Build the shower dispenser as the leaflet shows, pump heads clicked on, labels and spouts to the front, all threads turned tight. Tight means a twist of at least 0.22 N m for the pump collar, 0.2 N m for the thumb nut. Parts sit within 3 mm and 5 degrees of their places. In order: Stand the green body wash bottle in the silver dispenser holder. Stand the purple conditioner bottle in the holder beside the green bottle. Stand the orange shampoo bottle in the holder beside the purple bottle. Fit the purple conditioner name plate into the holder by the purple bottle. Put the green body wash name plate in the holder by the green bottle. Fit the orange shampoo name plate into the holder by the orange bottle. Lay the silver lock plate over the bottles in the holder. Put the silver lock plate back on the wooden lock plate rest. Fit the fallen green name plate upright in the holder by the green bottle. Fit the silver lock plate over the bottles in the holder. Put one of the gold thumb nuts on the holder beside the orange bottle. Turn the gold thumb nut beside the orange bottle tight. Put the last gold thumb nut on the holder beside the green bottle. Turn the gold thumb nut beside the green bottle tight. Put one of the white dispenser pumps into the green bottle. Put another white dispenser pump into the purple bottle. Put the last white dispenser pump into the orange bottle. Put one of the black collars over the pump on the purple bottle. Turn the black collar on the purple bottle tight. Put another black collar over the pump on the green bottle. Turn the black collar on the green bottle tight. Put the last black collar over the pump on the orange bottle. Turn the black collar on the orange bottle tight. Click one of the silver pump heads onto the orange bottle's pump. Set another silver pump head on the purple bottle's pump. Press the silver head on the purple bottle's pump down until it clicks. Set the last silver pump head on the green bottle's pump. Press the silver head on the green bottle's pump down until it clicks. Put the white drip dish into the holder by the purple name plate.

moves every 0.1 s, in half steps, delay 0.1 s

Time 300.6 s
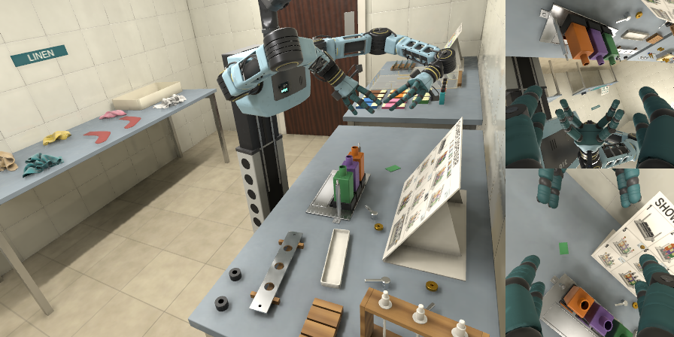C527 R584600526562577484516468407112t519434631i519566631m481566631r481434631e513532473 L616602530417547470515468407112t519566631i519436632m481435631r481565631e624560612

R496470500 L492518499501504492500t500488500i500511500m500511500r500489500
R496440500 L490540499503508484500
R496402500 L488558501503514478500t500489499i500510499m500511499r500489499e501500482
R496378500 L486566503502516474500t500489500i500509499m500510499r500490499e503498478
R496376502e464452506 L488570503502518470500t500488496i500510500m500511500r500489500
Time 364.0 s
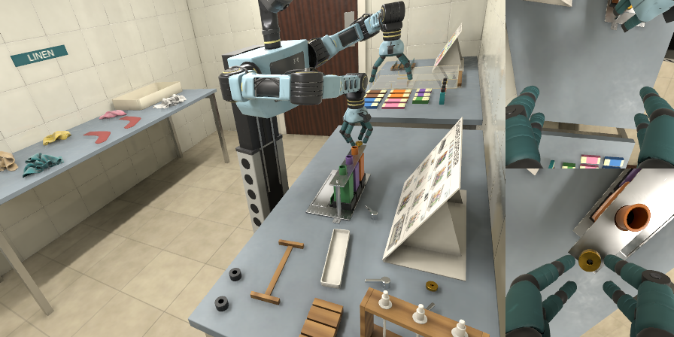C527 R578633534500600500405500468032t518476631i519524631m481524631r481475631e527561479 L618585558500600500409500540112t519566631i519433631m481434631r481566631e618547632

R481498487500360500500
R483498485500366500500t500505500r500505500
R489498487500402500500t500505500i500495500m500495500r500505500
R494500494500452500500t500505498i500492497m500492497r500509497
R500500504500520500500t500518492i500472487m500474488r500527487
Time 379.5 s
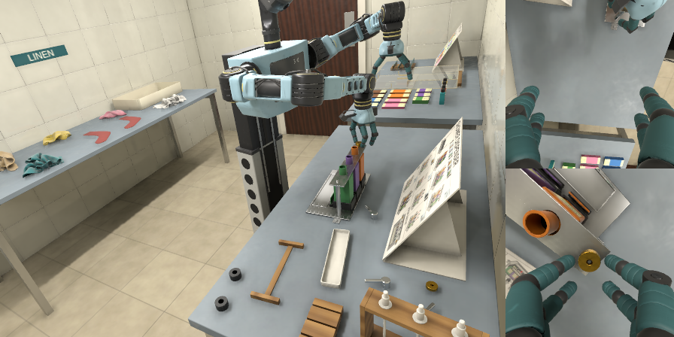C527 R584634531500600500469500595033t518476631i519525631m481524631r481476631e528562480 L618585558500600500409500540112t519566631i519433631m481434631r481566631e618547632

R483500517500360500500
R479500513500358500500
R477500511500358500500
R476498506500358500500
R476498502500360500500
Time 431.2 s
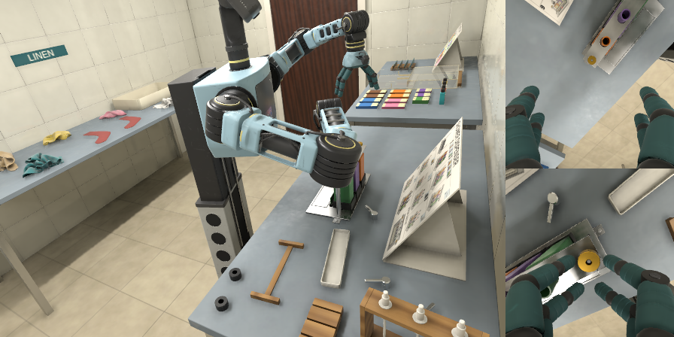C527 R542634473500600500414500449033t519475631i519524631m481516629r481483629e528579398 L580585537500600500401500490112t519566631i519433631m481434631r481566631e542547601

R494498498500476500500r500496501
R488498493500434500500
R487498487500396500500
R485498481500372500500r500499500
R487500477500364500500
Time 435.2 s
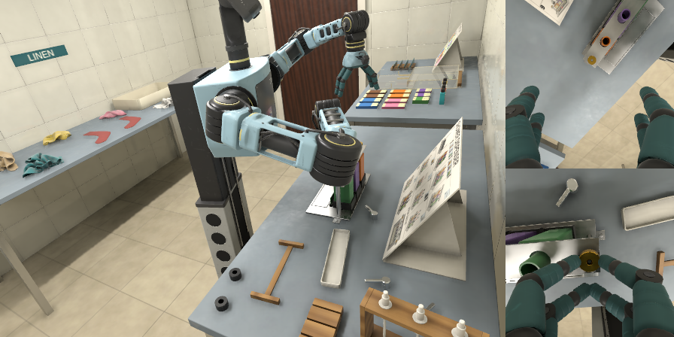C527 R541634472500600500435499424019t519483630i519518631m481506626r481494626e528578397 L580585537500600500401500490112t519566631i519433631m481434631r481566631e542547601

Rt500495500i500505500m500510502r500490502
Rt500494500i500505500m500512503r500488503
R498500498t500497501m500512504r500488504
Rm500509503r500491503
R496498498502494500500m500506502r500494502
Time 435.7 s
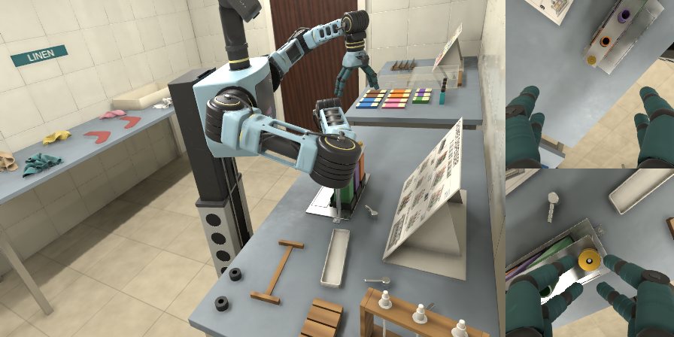C527 R542634474500600500414500449032t518476630i519524631m481518629r481482629e528580399 L580585537500600500401500490112t519566631i519433631m481434631r481566631e542547601

R492498494502456500500
R487498489500414500500m500502500r500498500
R485500483500382500500
R485500479500366500500m500501500r500499500
R489500477500362500500
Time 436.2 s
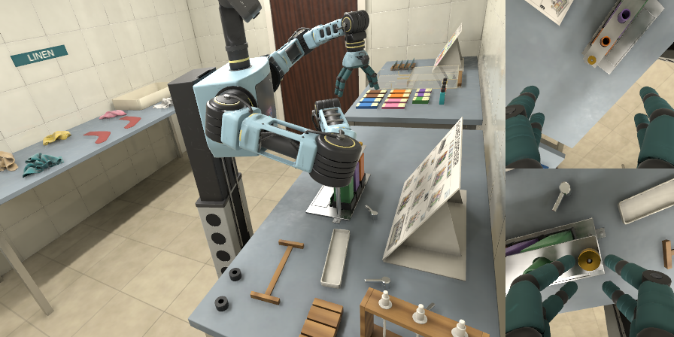C527 R541634472500600500438500421033t518476631i519525631m481524631r481476631e528578397 L580585537500600500401500490112t519566631i519433631m481434631r481566631e542547601

R493498478500360500500
R498498476500358500500
R504498476500358500500
R507500478500358500500
R509500481500358500500
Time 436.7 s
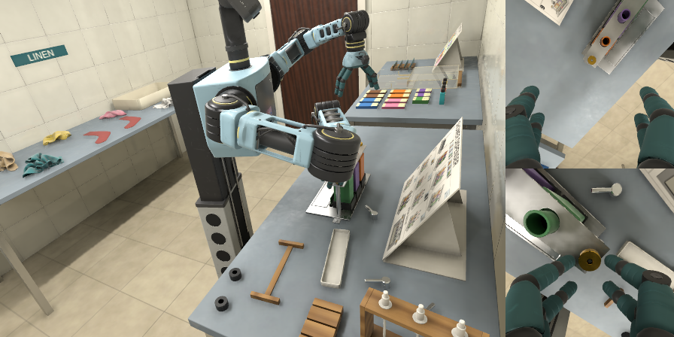C527 R540634468500600500531500405033t518476631i519525631m481524631r481476631e526573393 L580585537500600500401500490112t519566631i519433631m481434631r481566631e542547601

R513500483500358500500
R517500485500358500500e500472494
R519500491502358500500
R520498495502360500500
R520498499500358500500
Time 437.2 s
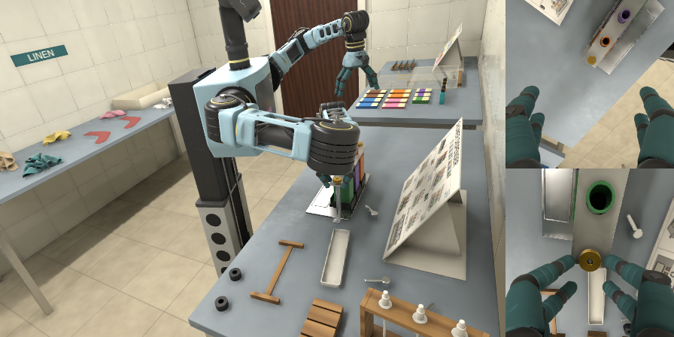C527 R543634465500600500596500473033t518476631i519525631m481524631r481476631e526568391 L580585537500600500401500490112t519566631i519433631m481434631r481566631e542547601

R520498503500358500500t500505500i500495500m500495500r500505500
R518498507500358500500
R515498511500366498500t500505500r500505500
R509500509500402498500t500505500i500495500m500495500r500505500
R504500504500452500500t500501500i500498500m500499500r500501500
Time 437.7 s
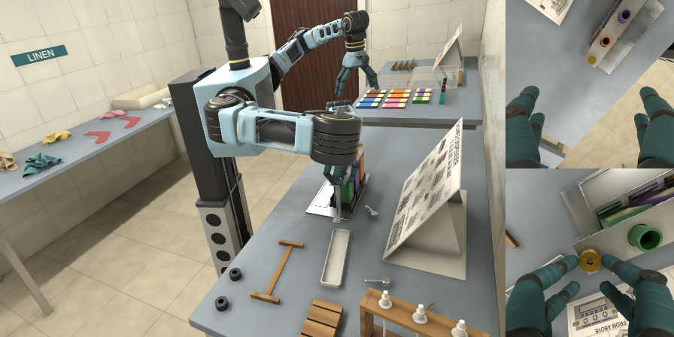C527 R547634466500600500576500565024t518481631i519521631m481520631r481480631e528565393 L580585537500600500401500490112t519566631i519433631m481434631r481566631e542547601

R496500496500520500500t500512495i500481492m500481492r500519492
R489500491500578500500t500524488i500464480m500466480r500534480
R483500489500616500500t500529483i500458472m500462473r500538473
R479498489500634500500t500526486i500462476m500475483r500525482
R476498492500640500500t500525488i500463478m500476485r500524485
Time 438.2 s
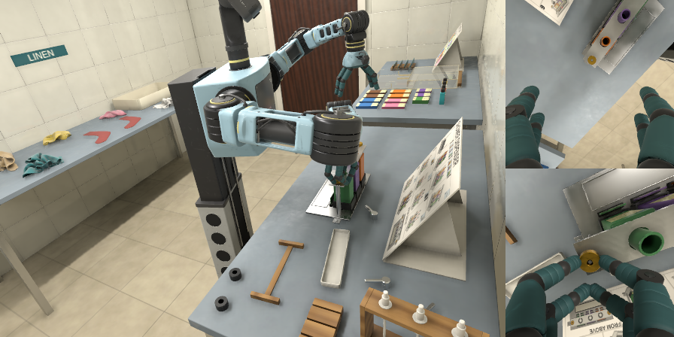C527 R547634466500600500583500555017t518484630i519517630m481505626r481495626e528565393 L580585537500600500401500490112t519566631i519433631m481434631r481566631e542547601

R474498496500642500500t500524489i500464479m500478486r500523486
R474498500500642500500t500523489i500465479m500478486r500522486e494514496
R476498504500642500500t500522490i500467481m500480488r500520487e498512500
R477498509500642500500t500519491i500470484m500483490r500517489
R479498513500642500500t500518492i500472486m500485491r500515491
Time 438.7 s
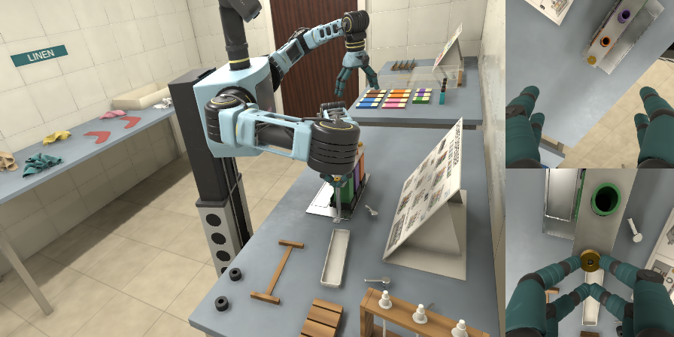C527 R543634465500600500592500462017t518484630i519517630m481505626r481495626e526568391 L580585537500600500401500490112t519566631i519433631m481434631r481566631e542547601

R483498515500642500500t501517493i500473487m500486492r500514492
R487498517500642500500t501516494i500474488m500487493r500513493
R491498519500642500500i500475489m500488494r500512494
R495498520500642500500t500515494i500476489m500489494r500511494
R499498520500642500500i500478490m500490495r500510495
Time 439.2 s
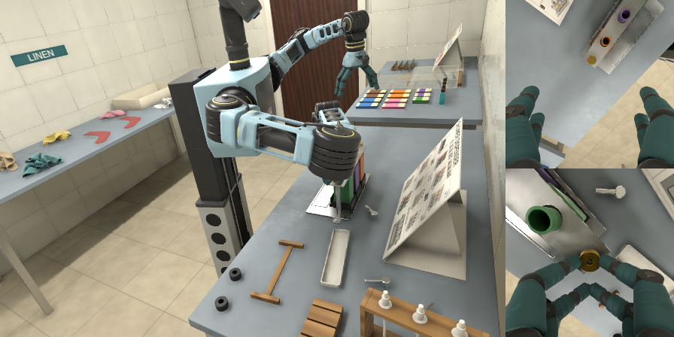C527 R540634469500600500519500402018t519483630i519517630m481506627r481495627e527573394 L580585537500600500401500490112t519566631i519433631m481434631r481566631e542547601

R503498520500642500500t500511496i500483493m500493496r500507496
R507498518500642500500t500504499i500494498m500497499r500503499
R509498515500636498500t500499500i500501500m500501500r500499500
R507498510500598498500t500497500i500503500m500503500r500497500
R504500504500556500500t500496500i500505500m500505500r500495500
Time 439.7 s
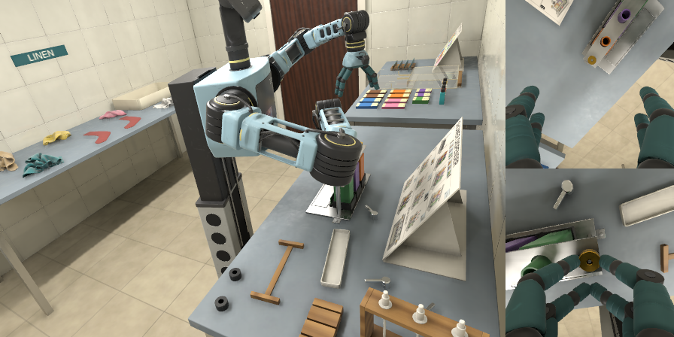C527 R541634473499600500429500430020t519482631i519518631m481507627r481494627e528578397 L580585537500600500401500490112t519566631i519433631m481434631r481566631e542547601

Rt500493500i500507500m500512502r500488502
Ri500504500m500513503r500487503
Rt500498500m500511503r500488503
Rm500507502
R494498498500476498500m500504501
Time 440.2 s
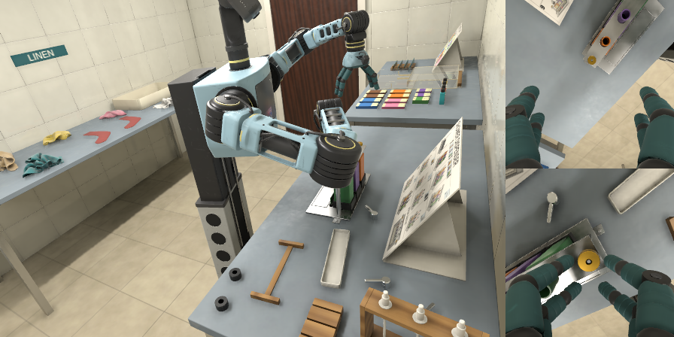C527 R542634473499600500414500449034t519474631i519524631m481520630r481480630e528579398 L580585537500600500401500490112t519566631i519433631m481434631r481566631e542547601

R489498491500434498500m500503501r500497501
R487498485500396498500
R485500481500372500500
R487500479500364500500
R491500477500360500500
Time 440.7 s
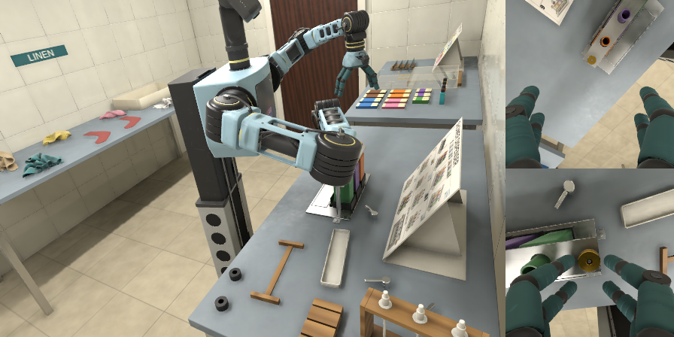C527 R541634472500600500446500416033t519475631i519524631m481524631r481476631e528577396 L580585537500600500401500490112t519566631i519433631m481434631r481566631e542547601

R495500478500358500500
R502498476500358500500
R503498478500358500500
R507498478500358500500
R511500483500358500500
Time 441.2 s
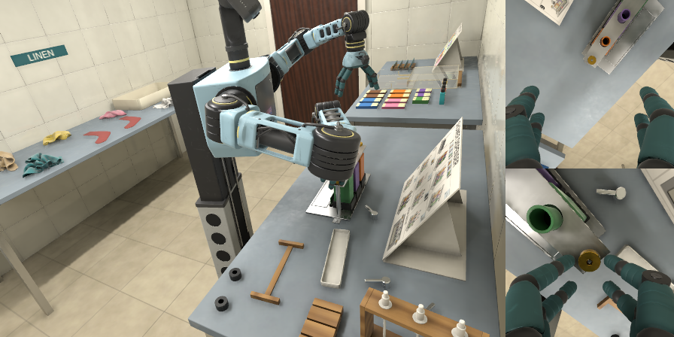C527 R540634468500600500540500408033t519475631i519524631m481524631r481476631e527572393 L580585537500600500401500490112t519566631i519433631m481434631r481566631e542547601

R515500485500358500500
R519500489500360500500
R521498491500360500500
R520498497500358500500
R520498501500358500500e509478509
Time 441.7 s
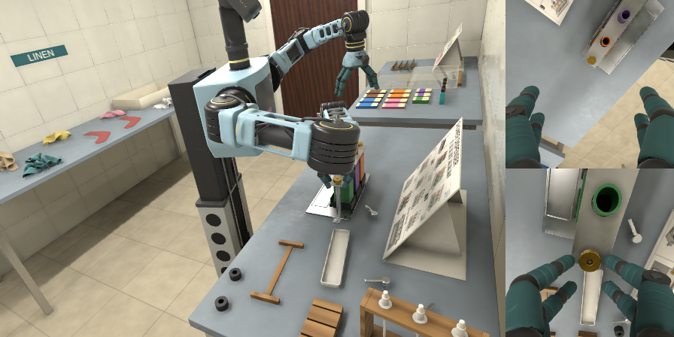C527 R544634465500600500598500482033t519475631i519524631m481524631r481476631e526568391 L580585537500600500401500490112t519566631i519433631m481434631r481566631e542547601

R518500505500358500500t500505500i500496500m500495500r500506500e511480513
R517500509502358500500e511480513
R513500511502382500500t500504500i500496500m500495500r500506500e511486515
R508498506500424500500t500504500i500496500m500495500r500505500e507496510
R500498500500486498500t500504500i500496500e502502504
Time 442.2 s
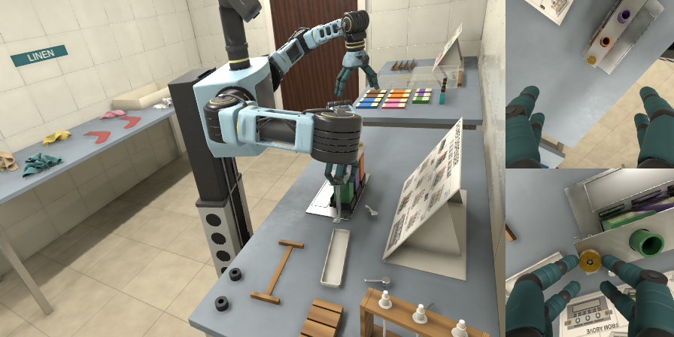C527 R548634466499600500570500571025t519480631i519521631m481520631r481481631e528564394 L580585537500600500401500490112t519566631i519433631m481434631r481566631e542547601

R490498493500552498500t500501500i500499500m500499499r500502499
R485498489500600500500t500512495i500481492m500481492r500519491
R479500489500628500500t500523488i500466480m500466480r500534479
R477500490500638500500t500526485i500462475m500465476r500535475
R474498494500640500500t500523488i500465479m500476484r500524484
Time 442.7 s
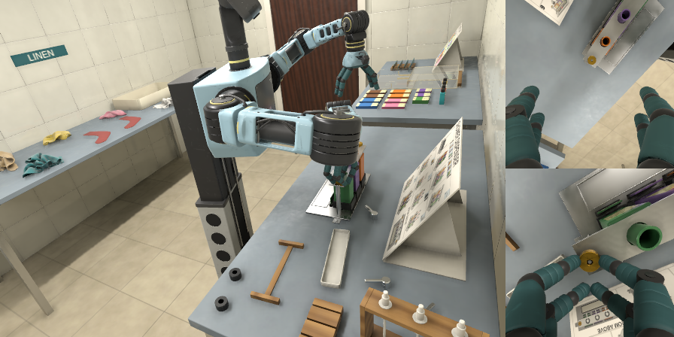C527 R547634465500600500588500547018t519483630i519517630m481506627r481495626e528565393 L580585537500600500401500490112t519566631i519433631m481434631r481566631e542547601

R476498498500642500500t500523489i500465480m500477485r500523485
R476498502500642500500
R478498507500642500500
R479498511500642500500t500522490i500466481m500477486r500522486
R481498515502642500500i500467482m500478487r500521487e503516510
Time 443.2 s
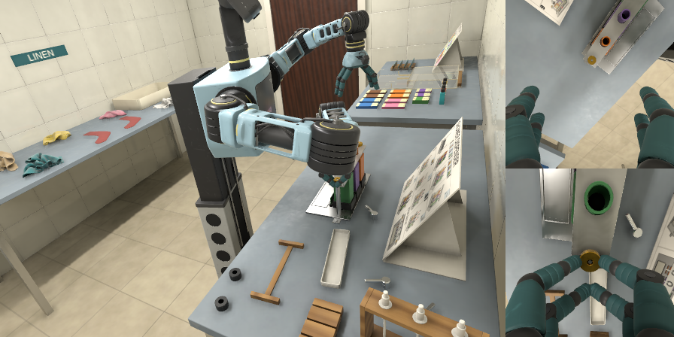C527 R542634465500600500588500453017t519484630i519517630m481506627r481496626e526569392 L580585537500600500401500490112t519566631i519433631m481434631r481566631e542547601

R485498517502642500500t500521491i500468482m500479487
R489498519500642500500t500520491i500469483m500480488r500520488
R493498520500642500500t500519492i500470485m500481489r500518489
R497498520500642500500t500518492i500471486m500483490r500517490
R501498520500642500500t500518493i500473487r500516491
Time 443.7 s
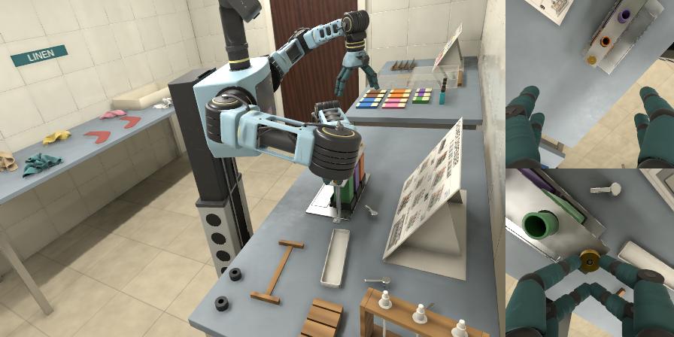C527 R540634469500600500509500400017t519484630i519517630m481506627r481495627e527573394 L580585537500600500401500490112t519566631i519433631m481434631r481566631e542547601

R505498518500642500500t500509497i500485495m500491496r500509496
R509498517500642500500t500501500i500500499m500499500r500501500
R509498513500618498500t500498500i500502500m500502500r500498500
R505498508500576498500t500496500i500504500m500504500r500496500
Rt500494500i500506500m500511501r500489501
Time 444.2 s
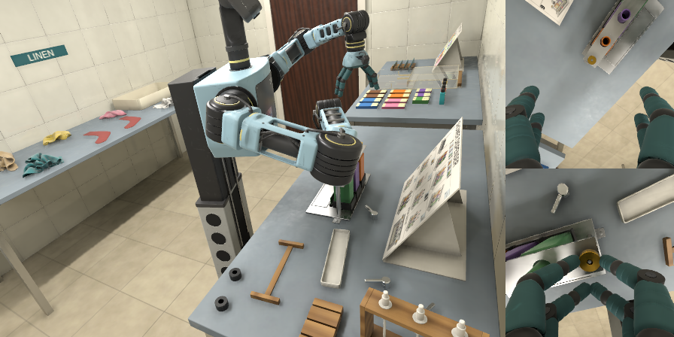C527 R542634473499600500423500436021t519482631i519519630m481508628r481494628e528578398 L580585537500600500401500490112t519566631i519433631m481434631r481566631e542547601

R498500500500514500500t500493500i500507500m500513502r500486502
Rt500497500i500503500m500512502r500487502
Rm500508502r500491502
hold
R498498498500492500500m500503501r500497501
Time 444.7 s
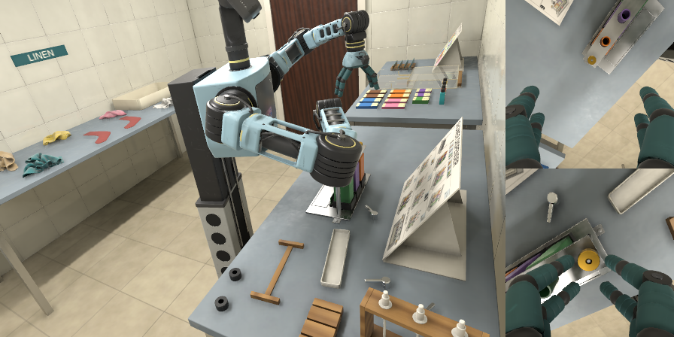C527 R542634474500600500414500449034t519475631i519525631m481521630r481479630e528579398 L580585537500600500401500490112t519566631i519433631m481434631r481566631e542547601

R492498494500456500500r500498501
R489498489500414498500
R485500483500382498500
R485500481500366500500
R489500477500360500500
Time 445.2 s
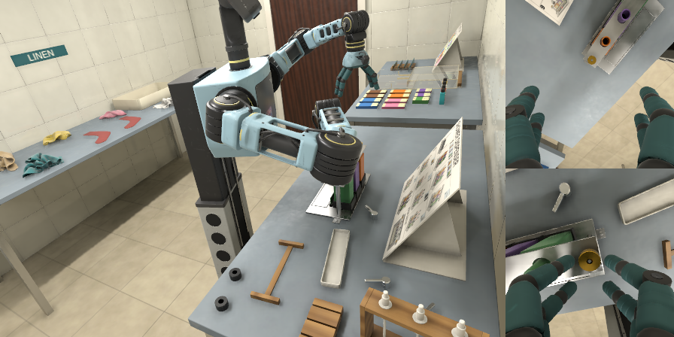C527 R541634472500600500438500422033t519475631i519525631m481524631r481476631e528577397 L580585537500600500401500490112t519566631i519433631m481434631r481566631e542547601

R493500478500358500500
R500498476500358500500
R502498476500360500500
R505498478500360500500
R509500481500358500500
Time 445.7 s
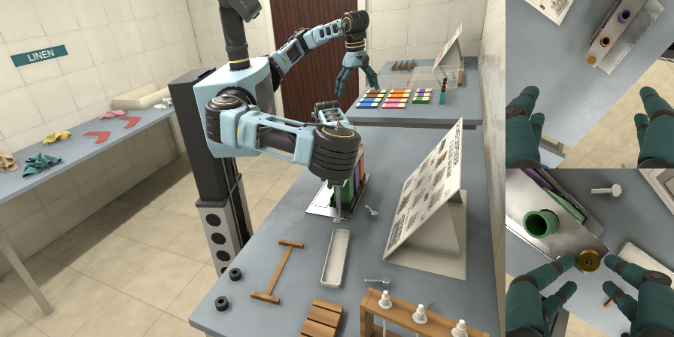C527 R540634468500600500531500405033t519475631i519525631m481524631r481476631e527572393 L580585537500600500401500490112t519566631i519433631m481434631r481566631e542547601

R513500483500358500500
R517500487500358500500
R519498491500358500500
R520500495500358500500
R520498499500358500500
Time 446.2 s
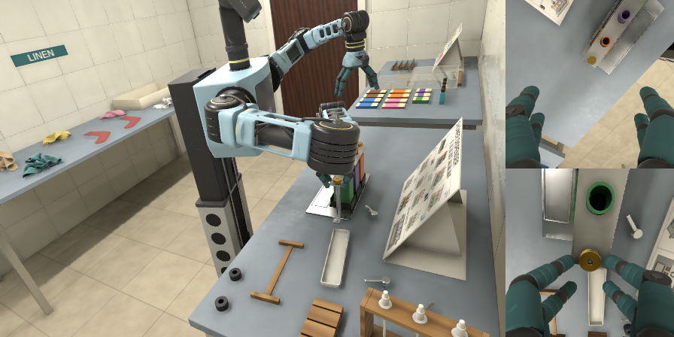C527 R543634465500600500596500473033t519475631i519525631m481524631r481476631e526568391 L580585537500600500401500490112t519566631i519433631m481434631r481566631e542547601

R520498503500358500500t500504500i500496500m500495500r500505500
R518498507500358500500
R515500511500366500500t500504500i500496500r500505500
R509500509500402500500t500504500i500496500m500495500r500505500
R504500504500452500500t500504500i500496500r500504500
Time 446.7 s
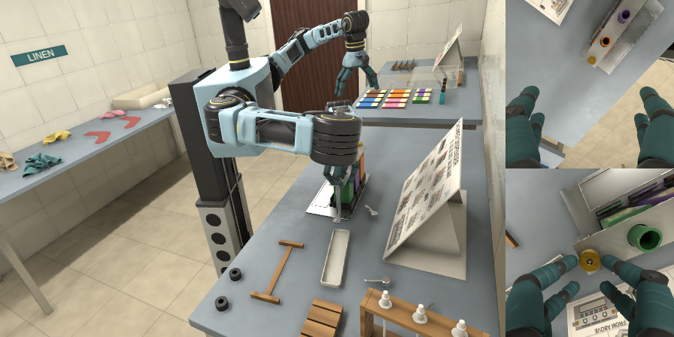C527 R548634466500600500576500565026t519479631i519521631m481520631r481480631e528565393 L580585537500600500401500490112t519566631i519433631m481434631r481566631e542547601

R496498496500520498500t500504500i500496500e498492496
R489498489500578498500t500505499i500491498m500491497r500509497
R483498489500616500500t500518492i500473487m500473486r500527486
R479500491500634500500t500528485i500459473m500462473r500539473
R476500492500640500500t500525487i500463477m500473481r500528481
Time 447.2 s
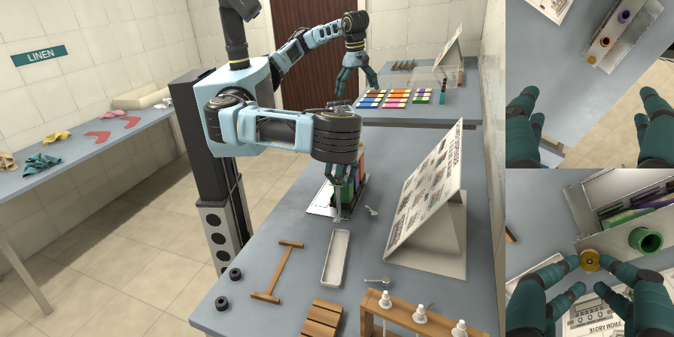C527 R547634466500600500583500555018t519483630i519517631m481507628r481493628e528564393 L580585537500600500401500490112t519566631i519433631m481434631r481566631e542547601

R474498496500642500500t500520490i500468481m500480487r500521487
R474498502500642500500t500518491i500471484m500483489r500518489
R476498506500642500500t500517492i500472485m500484491r500516490
R477498509500642500500t500516493i500473486m500485492r500515491
R479498513500642500500m500485491r500516491
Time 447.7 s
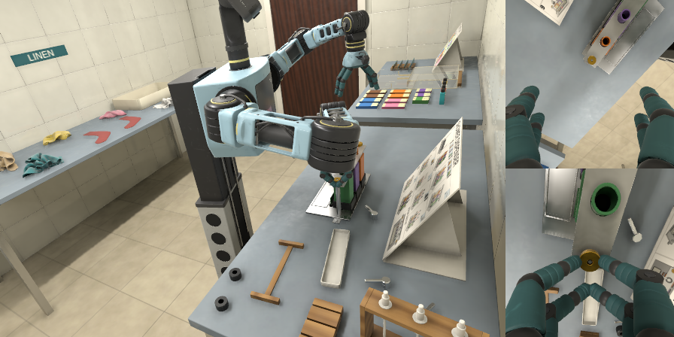C527 R543634465500600500592500462017t519484630i519517630m481505626r481495627e526568392 L580585537500600500401500490112t519566631i519433631m481434631r481566631e542547601

R483498517502642500500t500517492m500484490r500516490
R487498519502642500500
R491498521500642500500
R495498522500642500500i500471485m500483490r500517490
R501498522500642500500
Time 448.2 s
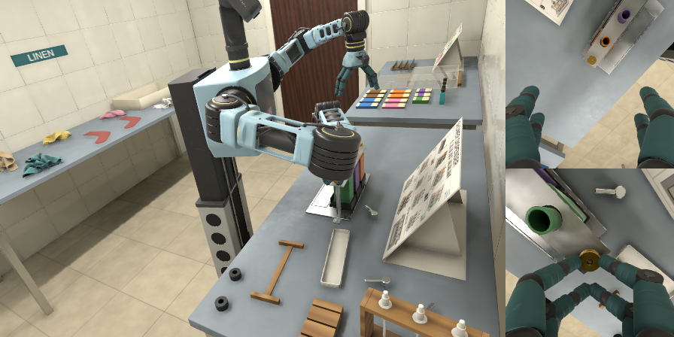C527 R540634469500600500519500402017t518483630i519517630m481505626r481495627e527573394 L580585537500600500401500490112t519566631i519433631m481434631r481566631e542547601

R505498520500642500500t500514494i500477489m500486492r500514492
R509498519500642498500t500505498i500492497m500495497r500505497
R509498515500634498500t500499500i500501500m500501500r500499500e505518516
R507498510500598498500t500497500i500503500m500503500r500497500
R504498504500556500500t500495500i500505500m500505500r500495500
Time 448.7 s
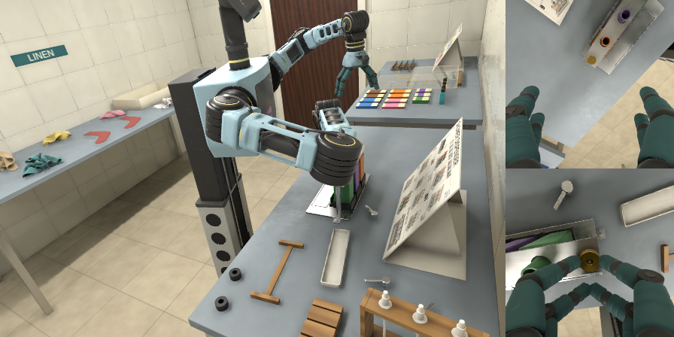C527 R541634473500600500429500430020t518482630i519518631m481506627r481494627e528578398 L580585537500600500401500490112t519566631i519433631m481434631r481566631e542547601

Rt500493500i500506500m500512502r500488502
Rt500495501m500513503r500487503
Rt500498501i500502500m500511503r500488503
Rm500507502r500492502
R494500498500476500500m500505501
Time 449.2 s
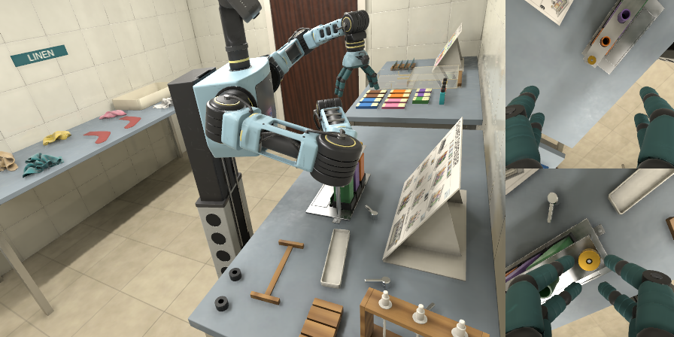C527 R542634474500600500414500449034t518475631i519525631m481519629r481481629e528579398 L580585537500600500401500490112t519566631i519433631m481434631r481566631e542547601

R489500491500434500500m500503501
R485500487500396498500
R485498481500372498500r500499501
R487498479500362500500
R491500477500360500500
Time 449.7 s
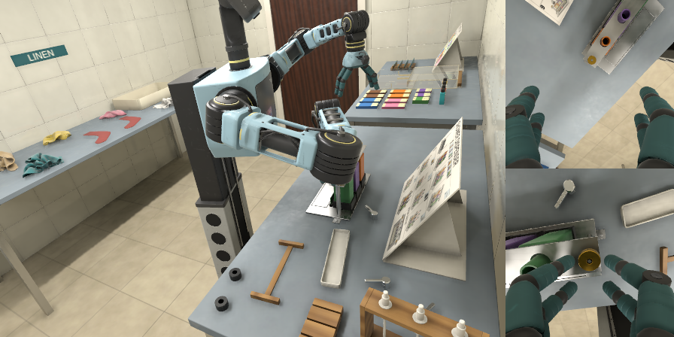C527 R541634472500600500446500416033t518475631i519525631m481524631r481476631e528576397 L580585537500600500401500490112t519566631i519433631m481434631r481566631e542547601

R495500478500360500500
R500500476500360500500
R504498476500358500500
R507498478500358500500
R513498481500358500500
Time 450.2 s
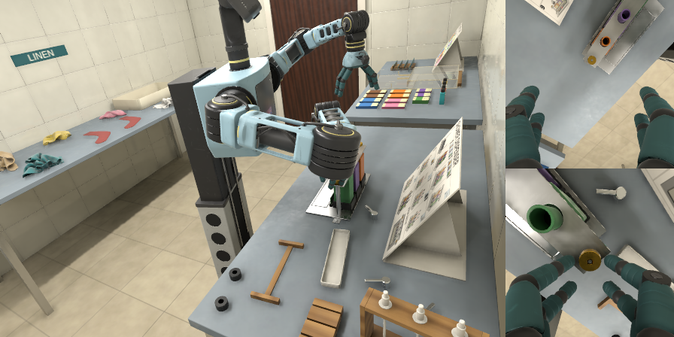C527 R540634468500600500539500408033t518475631i519525631m481524631r481475631e527571393 L580585537500600500401500490112t519566631i519433631m481434631r481566631e542547601

R515500485500358500500
R519500489500358500500
R518500493500358500500
R520498497500358500500
R520498501500358500500
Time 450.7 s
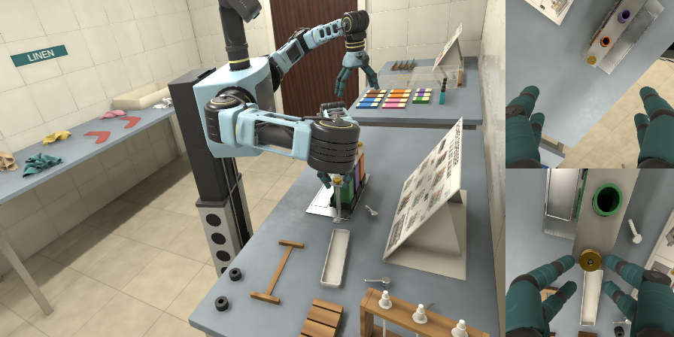C527 R544634465500600500598500483033t518475631i519525631m481524631r481475631e526567391 L580585537500600500401500490112t519566631i519433631m481434631r481566631e542547601

R520498505500358500500t500504500i500496500m500496500r500506499
R517500509500358500500r500506499
R513500511500382500500t500504500i500496500m500496500r500505500
R506500506500424500500t500504500i500496500m500496500r500504500
R498498500500486498500t500504500i500496500m500496500r500504500e502492502
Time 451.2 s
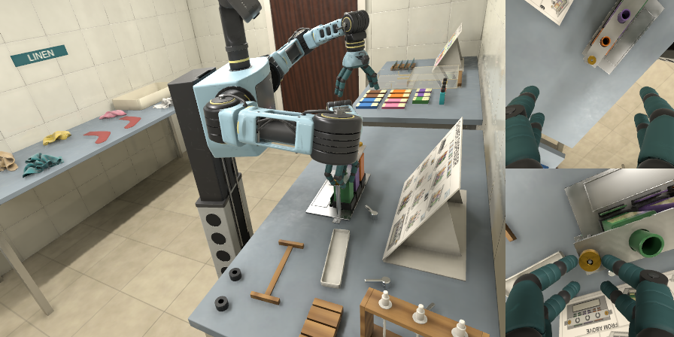C527 R548634466500600500570500571026t518479631i519521631m481521631r481480631e528565394 L580585537500600500401500490112t519566631i519433631m481434631r481566631e542547601

R490498493500552498500t500504500i500496500m500496500
R485498489500602500500t500511496i500482493m500483493r500518493
R481500489502628500500t500523488i500465480m500467480r500533480
R479500491502638500500t500527484i500459472m500464474r500536474
R476498494500640500500t500523488i500464478m500477485r500522484
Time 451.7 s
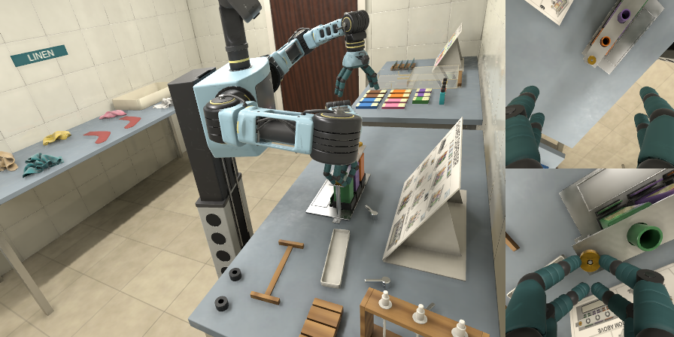C527 R547634465500600500588500547018t518484630i519517630m481506626r481495626e528565393 L580585537500600500401500490112t519566631i519433631m481434631r481566631e542547601

R476498498500640500500t501520490i500467481m500481488r500519487
R476498502500642500500t501519491i500468482m500481489r500519488
R478498507500642500500r500518488
R479498511500642500500m500481489
R481498515500642500500
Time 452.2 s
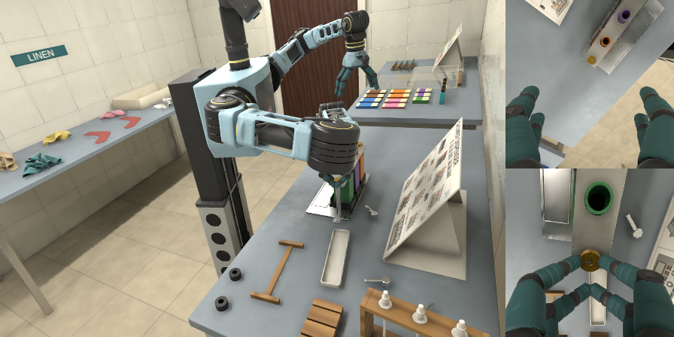C527 R542634465500600500588500453017t519484630i519517630m481506626r481496626e526568391 L580585537500600500401500490112t519566631i519433631m481434631r481566631e542547601

R485498517502642500500e505516512
R489498519502642500500
R493498520502642500500
R497498520500642500500
R501498520500642500500
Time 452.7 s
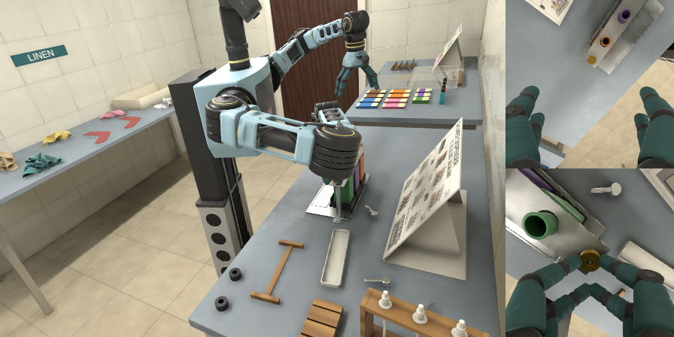C527 R540634469500600500509500400017t519484630i519517630m481506626r481496626e527572394 L580585537500600500401500490112t519566631i519433631m481434631r481566631e542547601

R505498518500642500500t500510496i500483493m500490495r500510495
R509496517500642500500t500501500i500501500m500500499r500499500
R509496513500618500500t500498500i500502500m500502500r500498500
R505498508500576500500t500496500i500504500m500504500r500496500
R502498504500538498500t500494500i500506500m500509502r500490502
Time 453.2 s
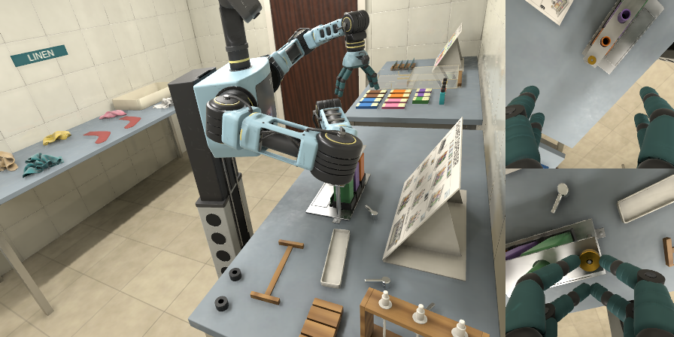C527 R542634473499600500424500436021t519482630i519519631m481508626r481494627e528578398 L580585537500600500401500490112t519566631i519433631m481434631r481566631e542547601

R498500500t500493500i500506500m500512503r500487503
Rt500497501i500503501m500512504r500487504
Rm500509503r500491503
Rr500494502
R496500498500492500500m500503501
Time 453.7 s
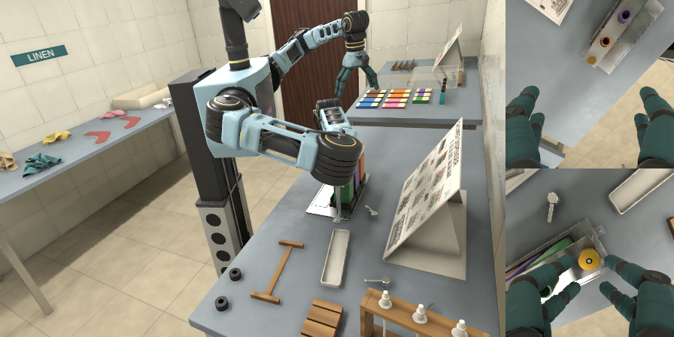C527 R542634474500600500414500449033t519475631i519525631m481521630r481479630e528578398 L580585537500600500401500490112t519566631i519433631m481434631r481566631e542547601

R492500494500456500500
R489498489500414500500
R485498483500382500500m500501500r500499500
R485498481500366500500
R489500477500360500500
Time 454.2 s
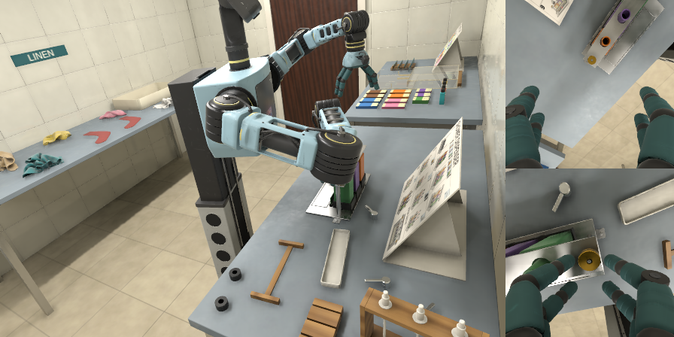C527 R541634472500600500438500421033t519476631i519525631m481524631r481476631e528576397 L580585537500600500401500490112t519566631i519433631m481434631r481566631e542547601

R493500478500358500500
R500500476500358500500
R502498476500360500500
R505498478500360500500
R509498481500358500500
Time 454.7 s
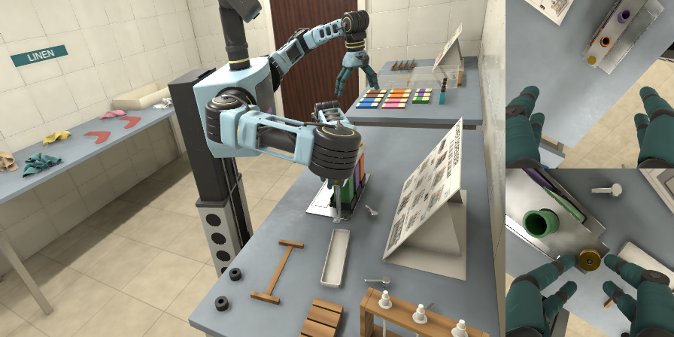C527 R540634468500600500531500405033t519476631i519525631m481524631r481476631e527572393 L580585537500600500401500490112t519566631i519433631m481434631r481566631e542547601

R513500485500358500500
R517500487500358500500
R519500491500358500500
R520500493500358500500
R522498499500358500500
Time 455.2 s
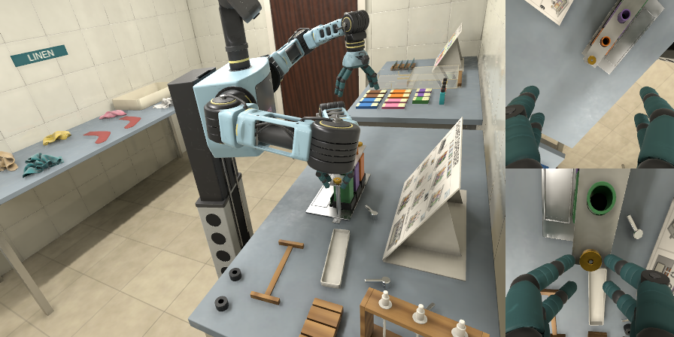C527 R543634465500600500596500473033t519476631i519525631m481524631r481476631e526567391 L580585537500600500401500490112t519566631i519433631m481434631r481566631e542547601

R520498503500358500500t500506500i500494500m500494500r500506500
R517498509500358500500t500510500m500490500r500510500
R515500511500366500500t500505500i500494500m500495500r500505500
R509500509500402500500t499500500i500494500m500495500r500505500
Rt500507498i500489497m500491497r500509497
